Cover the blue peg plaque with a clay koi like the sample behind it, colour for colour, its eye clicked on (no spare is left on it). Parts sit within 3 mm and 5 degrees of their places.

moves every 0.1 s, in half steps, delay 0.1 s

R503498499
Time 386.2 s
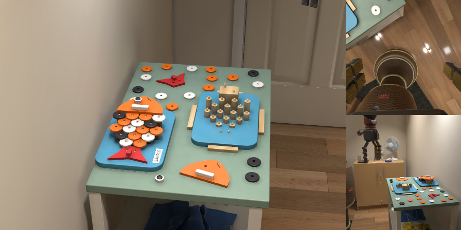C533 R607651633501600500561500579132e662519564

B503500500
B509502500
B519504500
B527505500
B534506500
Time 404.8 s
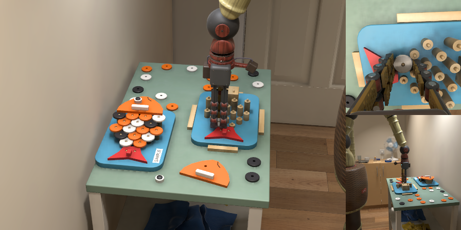C533 R532711571501600500514500599036e584549563

hold
R504494500
R504480500
R503462503
R502444522
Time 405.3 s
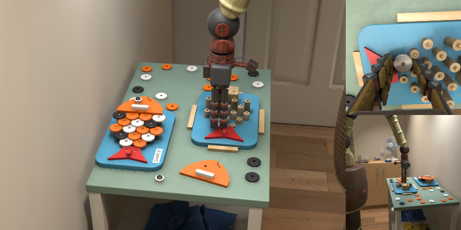C533 R532710570501600500514500599040e585548563

R500434543500500500503
R496438569
R495448588
R496466602
R493476607
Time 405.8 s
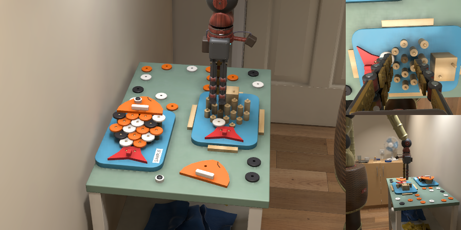C533 R531696583500600500514500599041e593541569

R495490608
R495498610502500501500
R495512608
R495526604
R496544591
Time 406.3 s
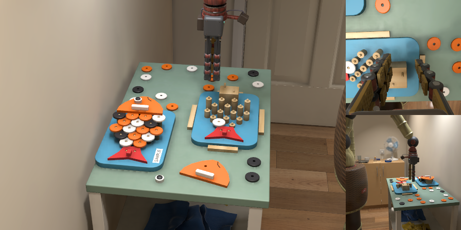C533 R529694610500600499514501599043e592543582

R497554576
R500558554
R500556532
R501546513
R502534505
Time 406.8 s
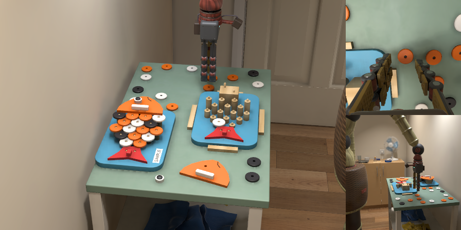C533 R528707627501600499514501599043e586554594

R504518501
hold
hold
hold
R503506499
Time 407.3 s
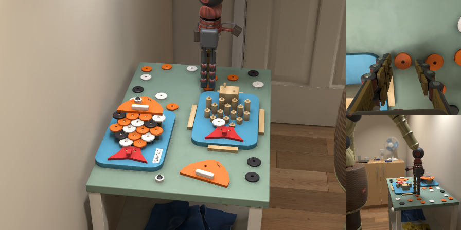C533 R528712628500600500514500599043e584558595

R505516498
R505522498
R504518500
R502510501
hold
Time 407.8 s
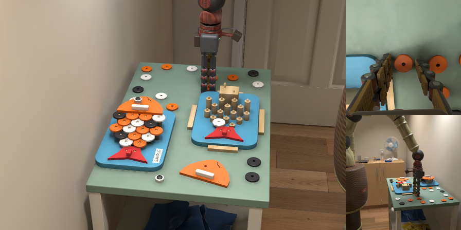C533 R528717628500600500514500599043e583560596

hold
R503498499500500500486
hold
hold
hold
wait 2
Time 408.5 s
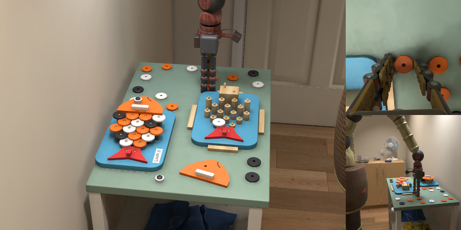C533 R528717628500600500514500599035e582561596

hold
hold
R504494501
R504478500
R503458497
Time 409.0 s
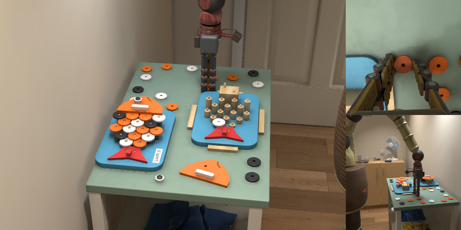C533 R528717628500600500514500599034e582561596

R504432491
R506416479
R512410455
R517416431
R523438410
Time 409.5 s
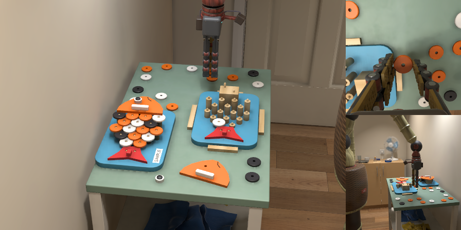C533 R529699622500600500514500599034e590549590

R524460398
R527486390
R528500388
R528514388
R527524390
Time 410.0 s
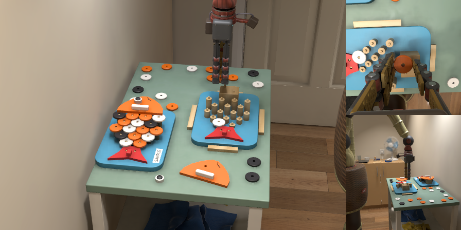C533 R535693596500600501514499599034e597539575

R525536396
R523542406
R520544424497500501500
R515542441
R512536464
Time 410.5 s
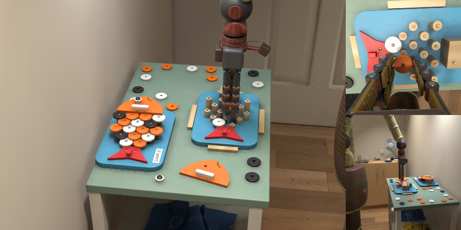C533 R540702573500600501514499599034e595540564

R507528481
R503514493
hold
hold
hold
R504504500
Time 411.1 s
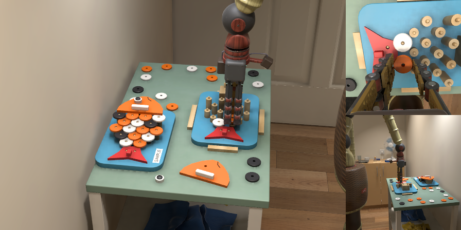C533 R541707569500600500514500599034e591544562

R504510500
R504514500
R502512501
R502510501
R502508501
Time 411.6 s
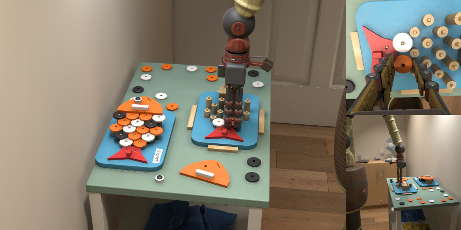C533 R541710569500600500514500599034e589545562

hold
hold
R502498501
R502490501
R502486501
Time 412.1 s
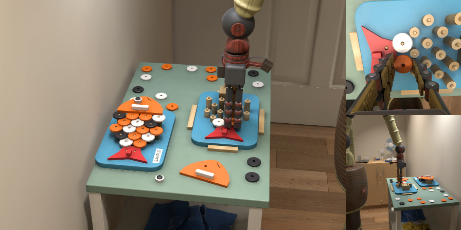C533 R541710569501600500514500599034e589546562

hold
R504492500
hold
hold
R503498499
